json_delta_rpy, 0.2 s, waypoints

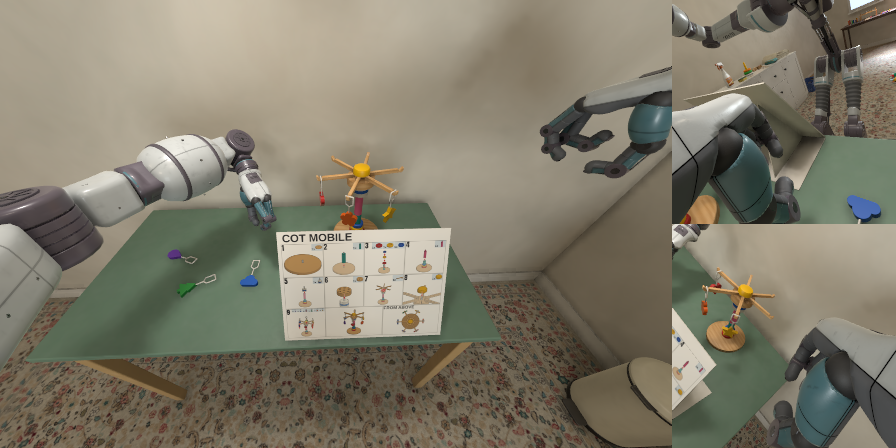R 572 -438 445, 0 0 -100, 92 39 0, 17, tips 24 32 133, 26 84 135, 9 54 93. L 717 199 177, -36 -4 -93, 69 66 -29, 16, tips 24 -32 134, 26 -83 135, 9 -55 93. Base. Head -2 43. Camera 229 -4 643, 73 -3 -69, -4 -100 0

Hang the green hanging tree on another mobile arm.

{"right": {"position": {"x": -0.1, "y": 0.0, "z": 0.1}, "rotation": {"roll": 0.1, "pitch": 0.0, "yaw": 0.0}, "thumb": {"thumb_x": 0.1, "thumb_y": 0.1, "thumb_z": 0.0}, "index": {"index_x": 0.0, "index_y": 0.1, "index_z": 0.0}, "middle": {"middle_x": 0.0, "middle_y": 0.0, "middle_z": 0.1}}, "left": {"position": {"x": -5.3, "y": 45.1, "z": -39.4}, "rotation": {"roll": 7.5, "pitch": 4.0, "yaw": -4.7}, "grip": 0.13, "thumb": {"thumb_x": 0.0, "thumb_y": -0.1, "thumb_z": 0.1}, "index": {"index_x": -0.1, "index_y": 0.1, "index_z": 0.0}, "middle": {"middle_x": 0.0, "middle_y": -0.1, "middle_z": -0.4}}}
